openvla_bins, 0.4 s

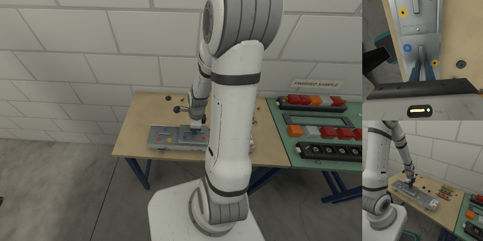R 67 51 779, 0 62 78, 5 -78 62, 13. Base. Head -15 52. Camera 747, 0 -62 -78

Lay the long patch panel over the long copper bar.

126 137 133 128 128 128 1 128 128 128 128 128
